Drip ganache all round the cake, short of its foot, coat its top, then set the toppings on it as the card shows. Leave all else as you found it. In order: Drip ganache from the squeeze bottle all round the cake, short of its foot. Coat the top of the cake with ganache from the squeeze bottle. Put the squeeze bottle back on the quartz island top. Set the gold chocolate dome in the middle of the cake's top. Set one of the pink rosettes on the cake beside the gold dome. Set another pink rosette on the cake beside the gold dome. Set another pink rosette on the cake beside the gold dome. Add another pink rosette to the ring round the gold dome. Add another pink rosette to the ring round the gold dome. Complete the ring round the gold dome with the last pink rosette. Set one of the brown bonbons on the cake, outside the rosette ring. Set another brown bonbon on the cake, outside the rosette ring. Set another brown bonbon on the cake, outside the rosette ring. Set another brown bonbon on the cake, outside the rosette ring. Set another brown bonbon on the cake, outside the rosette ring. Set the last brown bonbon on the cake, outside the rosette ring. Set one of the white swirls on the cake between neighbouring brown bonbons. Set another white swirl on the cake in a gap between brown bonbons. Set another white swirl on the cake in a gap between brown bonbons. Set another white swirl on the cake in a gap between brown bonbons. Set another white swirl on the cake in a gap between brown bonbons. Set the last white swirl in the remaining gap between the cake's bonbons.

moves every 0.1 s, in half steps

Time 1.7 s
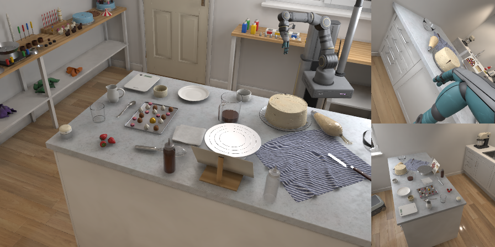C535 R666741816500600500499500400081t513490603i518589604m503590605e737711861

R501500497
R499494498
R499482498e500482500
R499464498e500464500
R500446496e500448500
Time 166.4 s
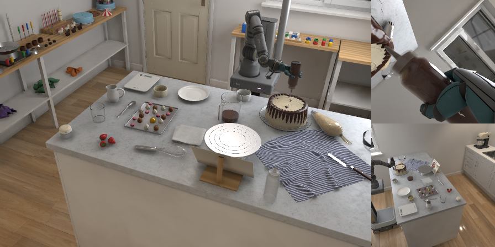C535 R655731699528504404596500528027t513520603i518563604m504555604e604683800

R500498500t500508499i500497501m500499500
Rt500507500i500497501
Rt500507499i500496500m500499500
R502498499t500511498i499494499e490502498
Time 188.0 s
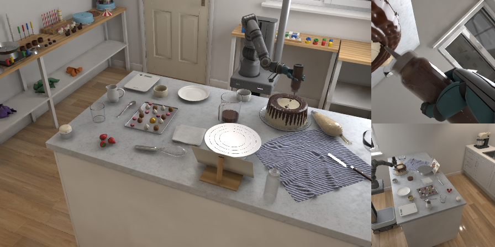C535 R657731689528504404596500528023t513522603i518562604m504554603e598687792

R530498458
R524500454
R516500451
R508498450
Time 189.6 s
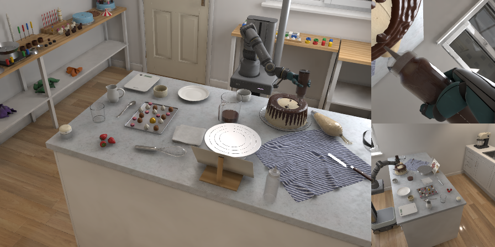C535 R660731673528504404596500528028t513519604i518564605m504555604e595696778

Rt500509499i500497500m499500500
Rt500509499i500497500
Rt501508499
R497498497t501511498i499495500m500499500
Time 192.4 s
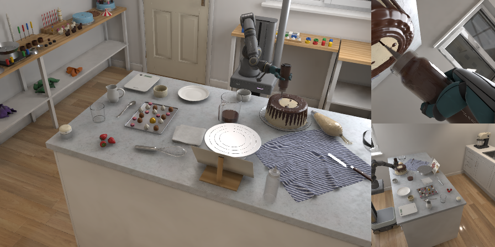C535 R640731691528504404596500528023t513522603i517561603m504554604e595686795

R554500513
R554498502
R552498494
R551498486
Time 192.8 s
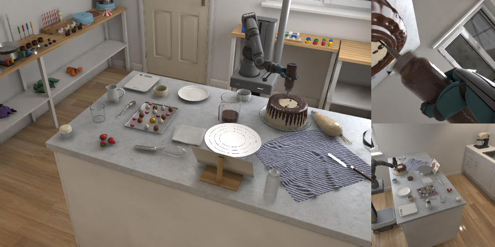C535 R649731692528504404596500528023t513522603i517561603m504554604e598685795

R548500479
R545498473
R540498467
R533498466
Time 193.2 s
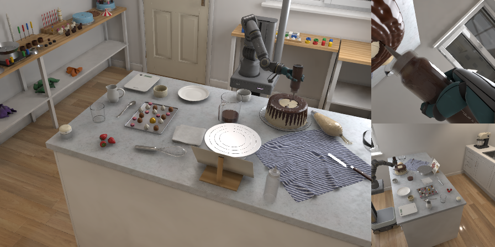C535 R656731687528504404596500528023t513522603i517561603m504554604e597687791

R521498473
hold
hold
hold
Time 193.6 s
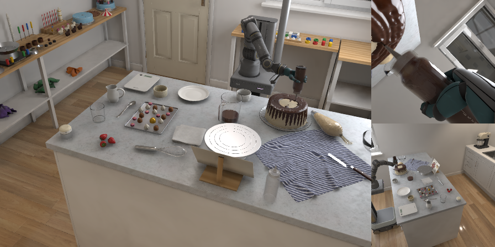C535 R658731685528504404596500528023t513522603i517561603m504554604e596689787

hold
R499498492t501526491i500487498m500494498
R498500486t500519495i500492500m500496499
R498500486t499514497i500495501m500498500
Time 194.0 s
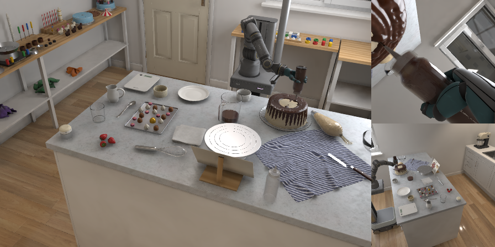C535 R658731683528504404596500528025t513521603i518562604m504554604e596690787

Rt500511498i500496501m500499500
Rt500510499i500496501m500499500
Rt500509499i500496500m500499500
Rt500508499i500496500m499500500
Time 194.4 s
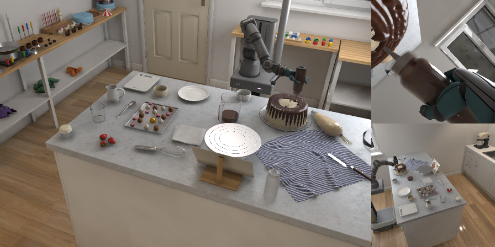C535 R658731683528504404596500528030t512518604i518565605m504555605e596690786

Rt500508499i500497500
R500498496t501511498i500495499m500499499
R504496479t502522494i499487498m500495498
R505496456t504532488i499479495m501491496
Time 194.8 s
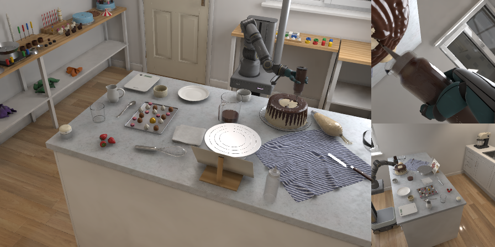C535 R659731681528504404596500528027t512520603i518564604m503555604e596691785

R497498440t504532488m500491497
R487498436t503529489i499483496
R471500439t503528490i499485497
R459500446
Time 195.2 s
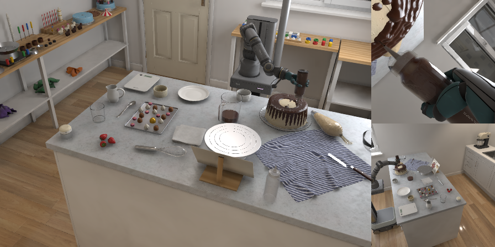C535 R657731671528504404596500528023t513522603i518561603m503554603e595696778

R447500456
R441498465
R436498478e478516495
R432496491e477508502
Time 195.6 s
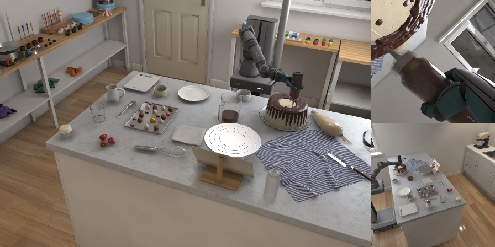C535 R648731666528504404596500528023t513522603i518561603m503554603e593699775

R432498504
R436496518
R444498532
R451498542
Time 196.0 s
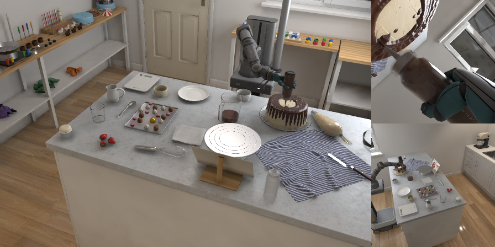C535 R638731669528504404596500528023t513522603i518561603m503554603e589698778

R462498552
R472498556
R486498561
R498498560
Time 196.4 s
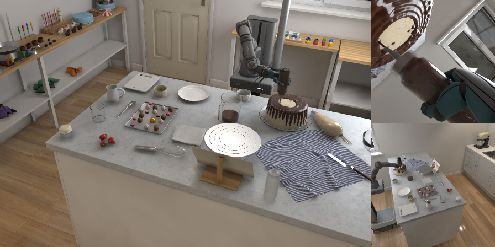C535 R634731677528504404596500528023t513522603i518561603m503554603e589694784

R511500559
R521500556
R529500551
R537498545
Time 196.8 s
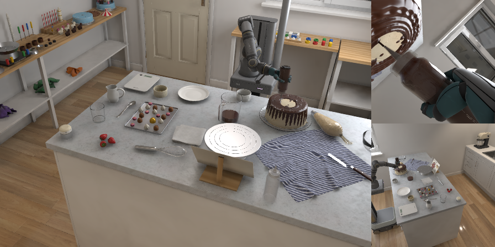C535 R638731686528504404596500528023t513522603i518561603m503554603e592689791

R544498535
R549498526
R554498513
R555500502
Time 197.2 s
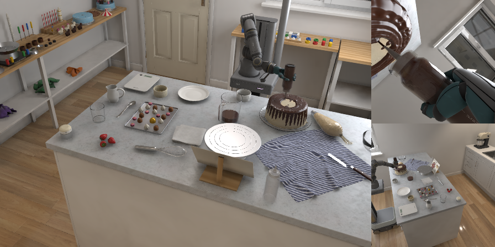C535 R645731690528504404596500528023t513522603i518561603m503554603e596686794

R552500490
R550498480
R544498472
R537498466
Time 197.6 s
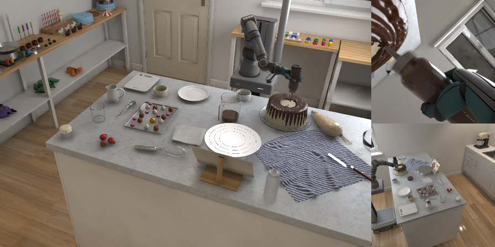C535 R654731686528504404596500528023t513522603i518561603m503554603e596688790

R530498458
R520498456
R511498466
hold
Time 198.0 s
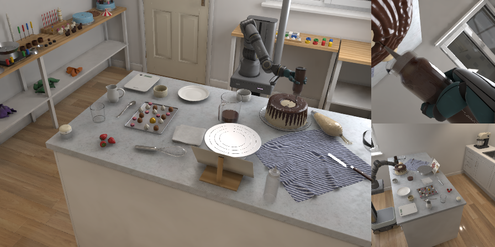C535 R657731680528504404596500528023t513522603i518561603m503554603e595691784

hold
hold
hold
R494498492t503526491i499487498m501495498
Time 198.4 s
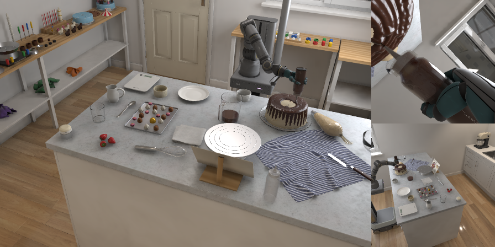C535 R657731680528504404596500528023t513522603i518561603m503554603e595692784

R492498486t502519495i499492500m501497500
R492500486t502514497i499495501m500499500
R494500492t501511498i500496500m500499500
Rt501510499i500496500m500499500
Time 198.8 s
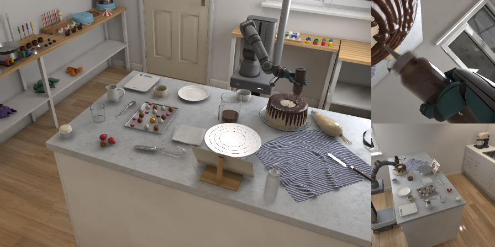C535 R656731678528504404596500528027t513520603i518564604m504555604e595693782

Rt500509499i500497500m500499500
Rt500508499m500500501
Rt500508499i499498500
R498498496t500511498i499495500m500499499
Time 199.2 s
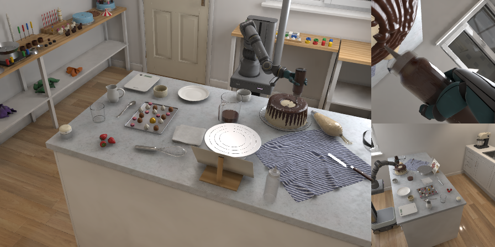C535 R656731678528504404596500528030t513518604i518565605m504556605e595693782

R495496478t502522494i499488498m500494497
R487498460t503532488i499480496m500491496
R473498449i500480496
R457500451
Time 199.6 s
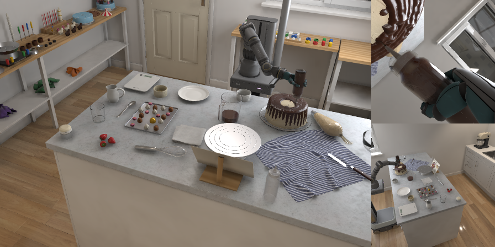C535 R654731672528504404596500528022t514522602i518561604m503554603e594695779

R444498462t502528490
R435498476i499484497
R431498493e476506506
R432498510
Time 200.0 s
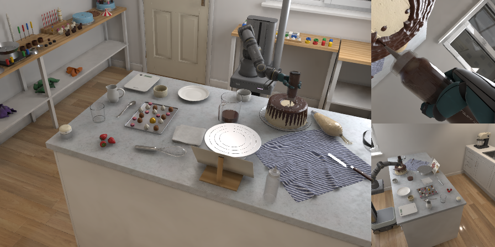C535 R645731668528504404596500528023t513522603i518561604m503554603e592698777

R439498529
R450498544
R463498556
R479498562
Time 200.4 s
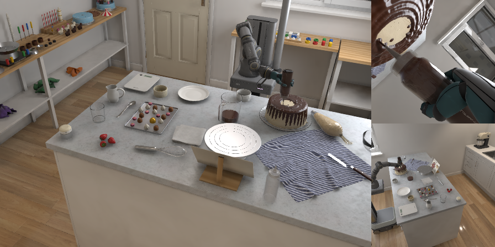C535 R637731675528504404596500528023t513522603i517561604m503554603e589695782

R497498563
R512498562
R529500555
R541500547
